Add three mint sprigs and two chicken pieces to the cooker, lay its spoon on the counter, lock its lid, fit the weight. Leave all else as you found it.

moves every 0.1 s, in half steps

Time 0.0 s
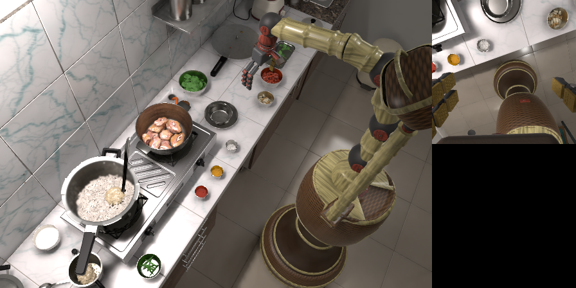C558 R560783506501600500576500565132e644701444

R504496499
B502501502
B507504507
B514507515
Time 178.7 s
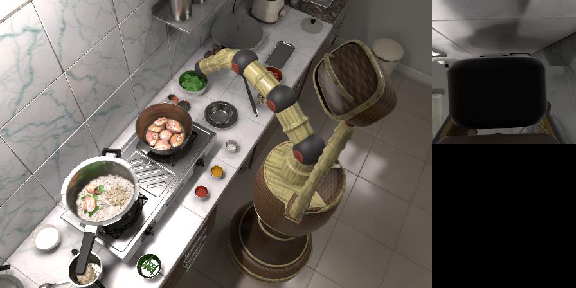C558 R532874639544532584411500546041e547777520

hold
hold
hold
hold
hold
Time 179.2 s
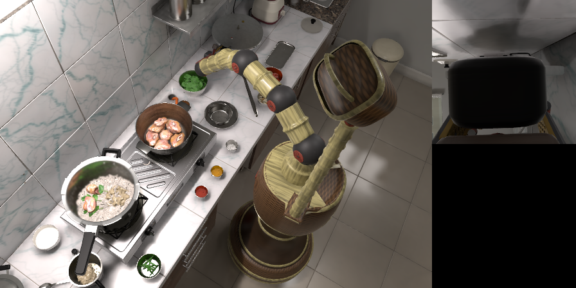C558 R532874639544532584411500546041e547777520

hold
hold
hold
hold
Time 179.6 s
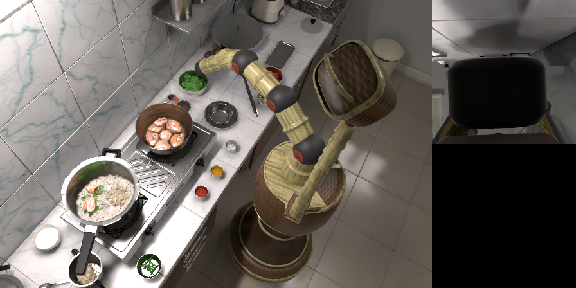C558 R532874639544532584411500546041e547777520

hold
hold
hold
hold
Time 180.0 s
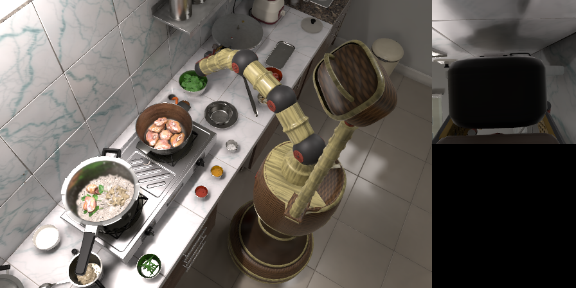C558 R532874639544532584411500546041e547777520

hold
hold
hold
hold
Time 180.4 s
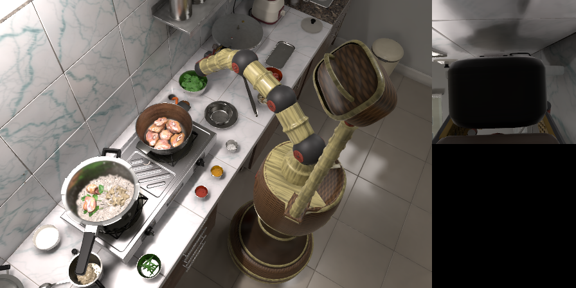C558 R532874639544532584411500546041e547777520

hold
hold
hold
hold
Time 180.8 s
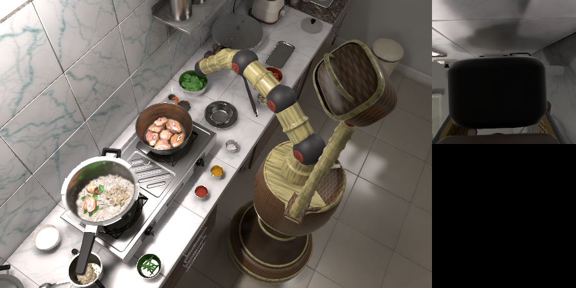C558 R532874639544532584411500546041e547777520

hold
hold
hold
hold
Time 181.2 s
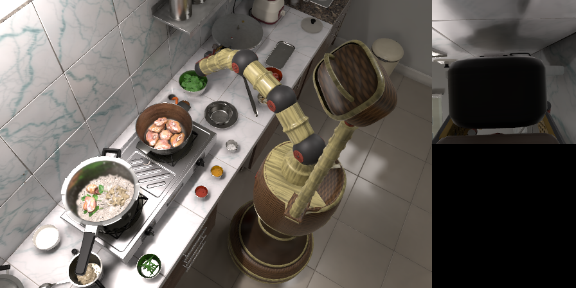C558 R532874639544532584411500546041e547777520

hold
hold
hold
hold
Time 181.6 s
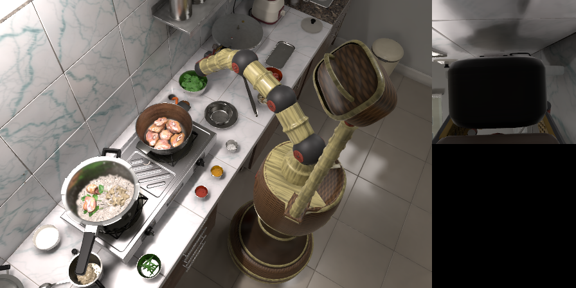C558 R532874639544532584411500546041e547777520

hold
hold
hold
hold
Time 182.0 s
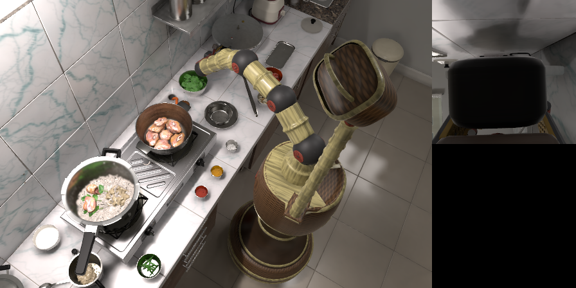C558 R532874639544532584411500546041e547777520

hold
hold
hold
hold
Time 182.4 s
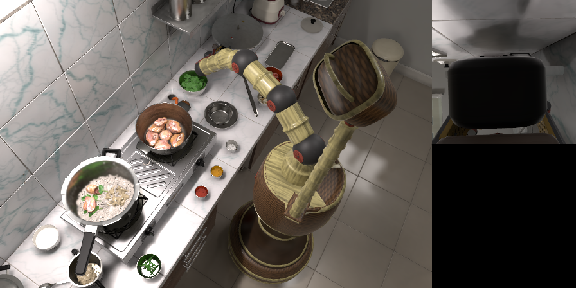C558 R532874639544532584411500546041e547777520

hold
hold
hold
hold
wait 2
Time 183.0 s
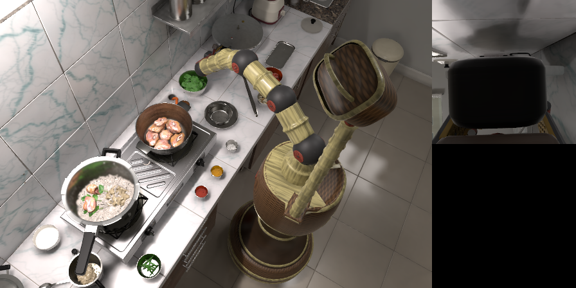C558 R532874639544532584411500546041e547777520

hold
R497474465508496497500
R493456431508492497500
R486436402505488497500
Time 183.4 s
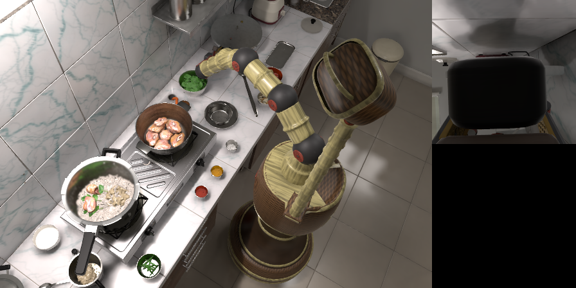C558 R531873635541532585410500544041e547770517

R486428390503488498500
R485426386503488498500
R486430387505488497500
R486432387505488497500
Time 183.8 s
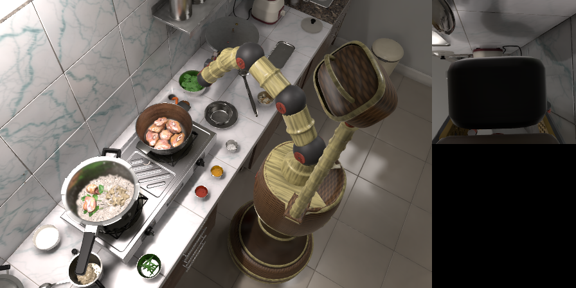C558 R528857609531532589405500533041e548749502

R485432386506486498500
R484430384504486499500
R485428383504486499500
R485430383506486498500
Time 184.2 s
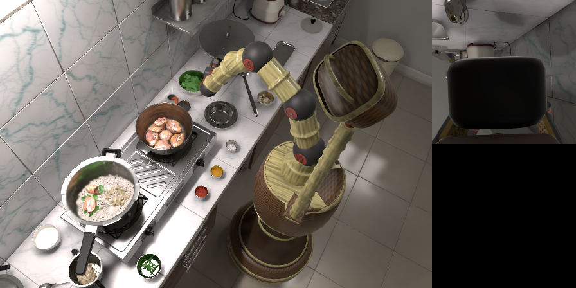C558 R524846588521533592403500523041e553732485

R484432384506486498500
R481436383506486498500
R478440383504486499500
R476444380506484498500
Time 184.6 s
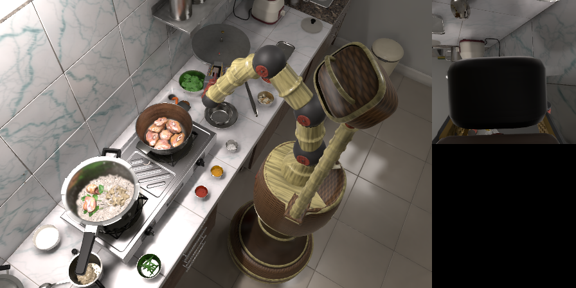C558 R519832561510533594401500511041e560720467

R475446378504484499500
R473448379504484499500
R473452379504484499500
R470456379507484500500
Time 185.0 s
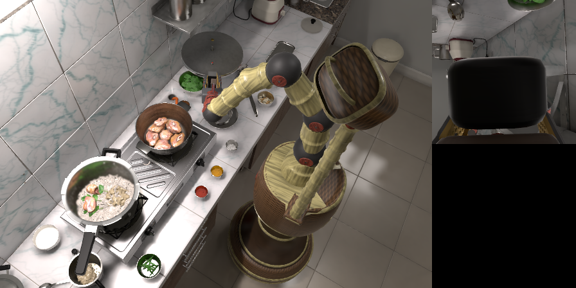C558 R513822535499534594400501499041e568711451

R467460378506482501500
R465462378506482501500
R464464381506482501500
R463470379504482502500
